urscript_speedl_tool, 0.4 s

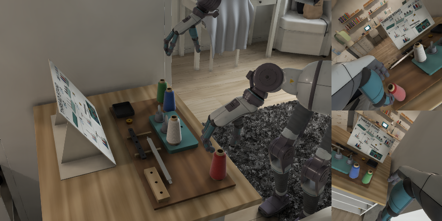R 80 604 1444, -1 100 0, -98 -1 -21, 119, tips 21 -14 152, 30 130 154, 6 130 155. L 175 655 822, 0 100 0, 96 0 28, 56, tips 21 -20 153, 33 -96 155, 9 -97 155. Camera 807, 0 54 84, 100 0 0

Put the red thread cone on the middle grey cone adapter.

speedl(in_tool([0.000, 0.000, 0.000, 0.00, 0.00, 0.00]), a=5) # right
rq_move(0) # right
set_thumb([0.000, 0.000, 0.000]) # right
set_index([0.000, 0.000, 0.000]) # right
set_middle([0.000, 0.000, 0.000]) # right
speedl(in_tool([0.003, -0.001, 0.039, 0.00, 0.00, 0.00]), a=5) # left
rq_move(151) # left
set_thumb([0.000, -0.009, 0.000]) # left
set_index([0.001, 0.007, 0.000]) # left
set_middle([0.000, 0.009, 0.000]) # left
